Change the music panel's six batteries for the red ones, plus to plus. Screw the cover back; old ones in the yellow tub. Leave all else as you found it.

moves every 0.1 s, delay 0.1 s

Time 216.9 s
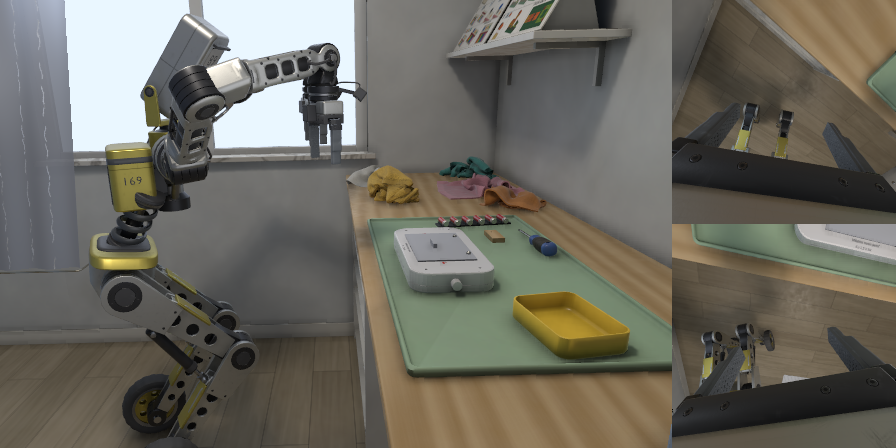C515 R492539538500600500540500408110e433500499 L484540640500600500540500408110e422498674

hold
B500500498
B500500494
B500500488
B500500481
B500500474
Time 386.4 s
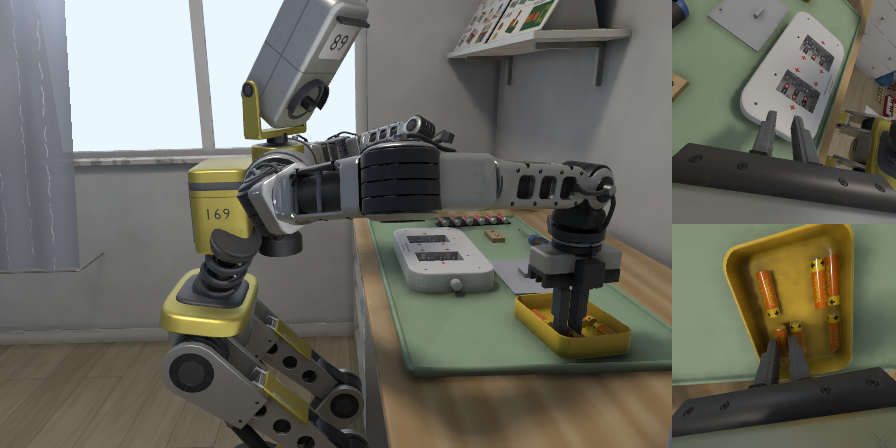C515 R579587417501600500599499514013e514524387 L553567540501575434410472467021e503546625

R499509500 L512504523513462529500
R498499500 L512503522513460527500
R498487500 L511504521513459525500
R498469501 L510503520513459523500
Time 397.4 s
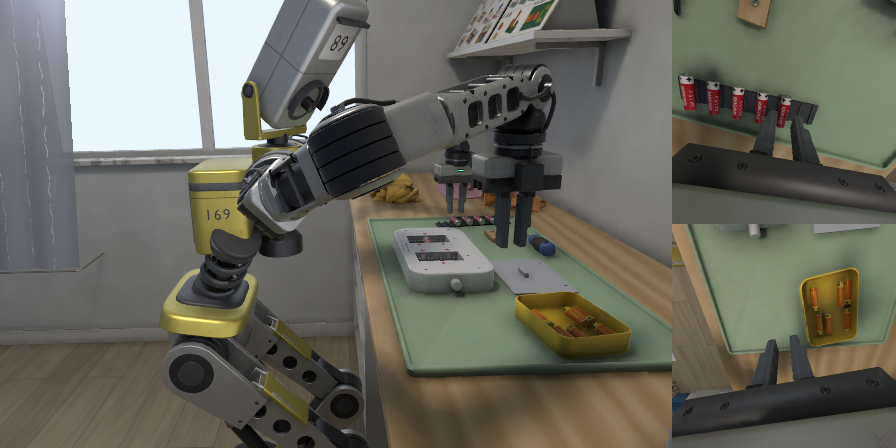C515 R559555425500600500599500514017e502515384 L578584579500600500400500492020e517539616

L500514500
L500510500
L500505500
L500502500499499500480
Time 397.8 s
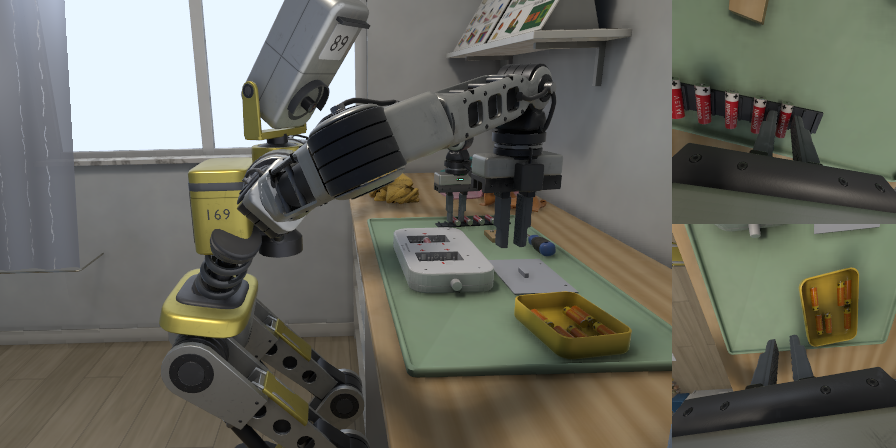C515 R559555425500600500599500514017e502515384 L578589579500600500400500492020e517541616

hold
L500500500500500500500
hold
L500498500
L500489500
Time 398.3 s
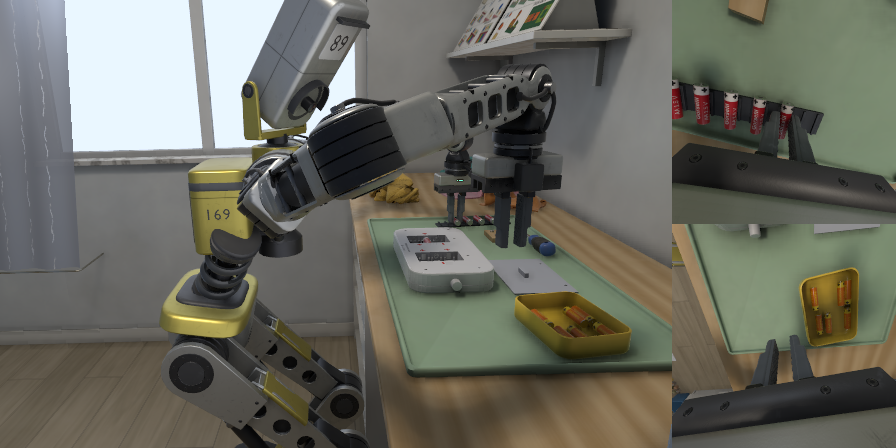C515 R559555425500600500599500514017e502515384 L578589579500600500400500491013e517541617

L500478499
L498466497
L494461492500501500500
L484471475e503486496
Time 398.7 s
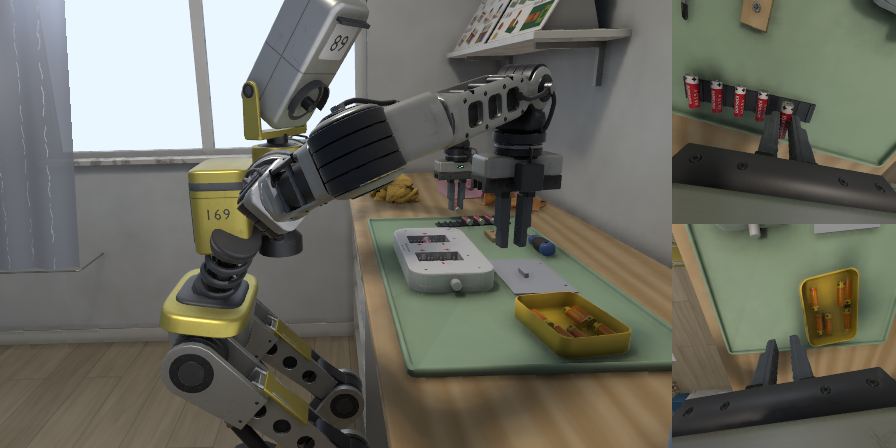C515 R559555425500600500599500514017e502515384 L577578578500600500400500492013e518539616

L474485458500502500500
L468495449500502500500
L466499448500502501500
L465501447500503501500
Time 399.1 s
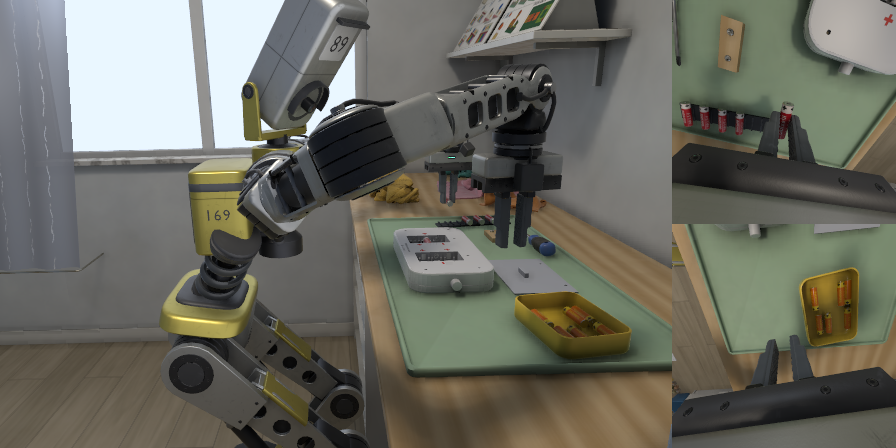C515 R559555425500600500599500514017e502515384 L567572559501600500400501494013e520534613

L466500447e518494480
L466500447499502500500e520492474
L466500447499503500500e522492468
L468501449e522492464
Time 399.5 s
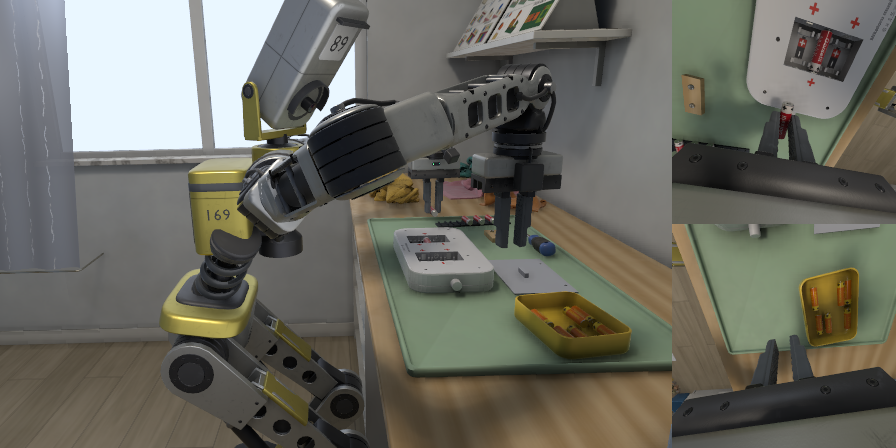C515 R559555425500600500599500514017e502515384 L552572536501600500400501498013e528532605

L470501453499501501500
L478505466500501501500
L487509480
L495507491
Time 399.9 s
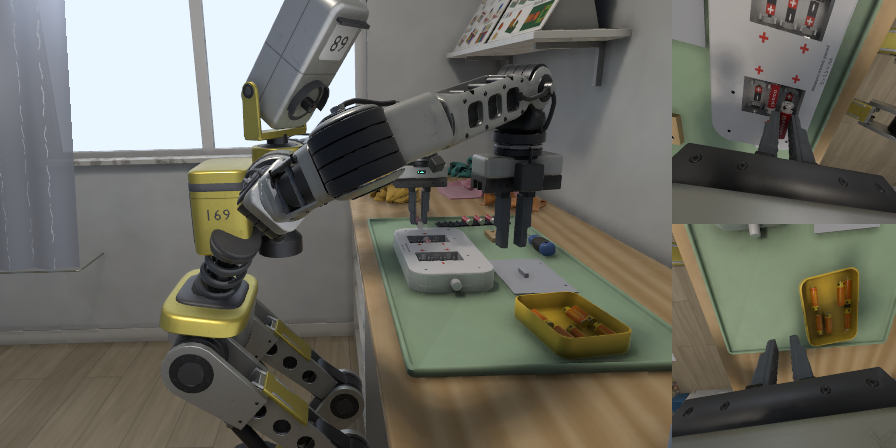C515 R559555425500600500599500514017e502515384 L542573518500600501400500500013e537529590

L499503498
L500500500499500500500
hold
hold
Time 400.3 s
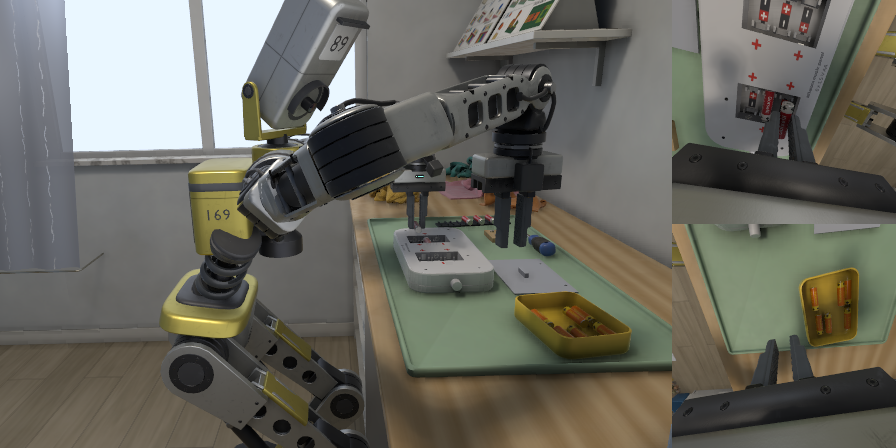C515 R559555425500600500599500514017e502515384 L541575517500600500400500500013e538530588

hold
L501509500
L501516500
L500517500
L500514500
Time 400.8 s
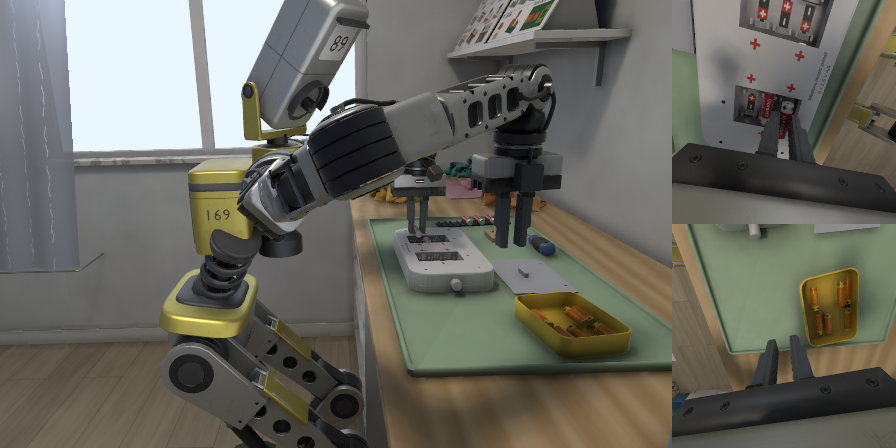C515 R559555425500600500599500514017e502515384 L541578517500600500400500500013e538532589

L500512500
L500510500
L500509500
L500511501
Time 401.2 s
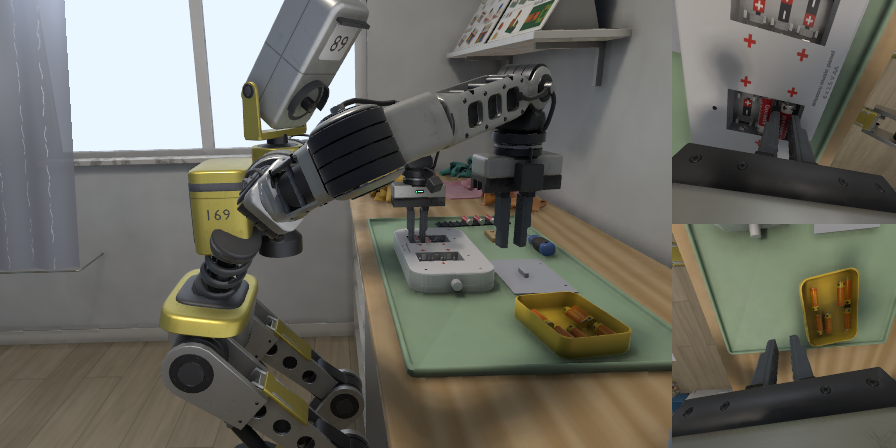C515 R559555425500600500599500514017e502515384 L541583517500600499400500500013e539535589

L500512501
L500511501
hold
hold
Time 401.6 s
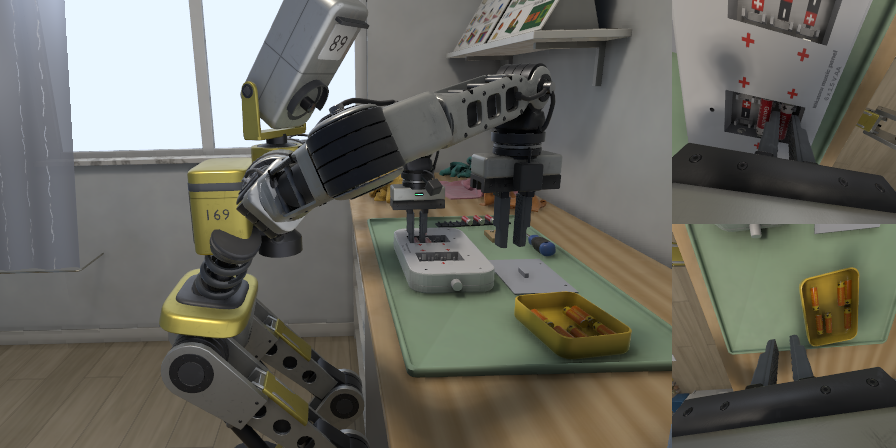C515 R559555425500600500599500514017e502515384 L541585517501600499400501500013e539536589

hold
L500504501
L500500501501500501510
L500499501501500500504
L500497500
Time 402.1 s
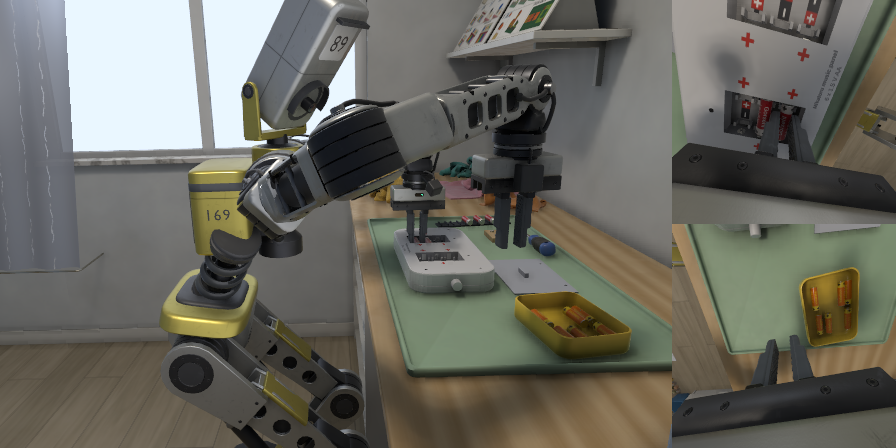C515 R559556425500600500599500514017e502515384 L541585517500600499400500500019e539536589

L500487500
L502476502500500500504
L509469511
L518471523e489485518
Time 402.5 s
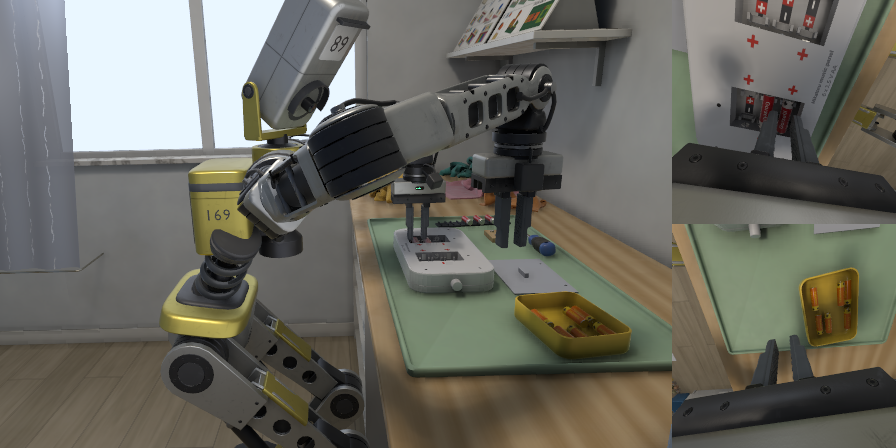C515 R559555425500600500599500514017e502515384 L542579517500600500400500500020e538533589

L528482536500499500500
L536494546500498500500
L539500551500498500500
L540500552501498500500
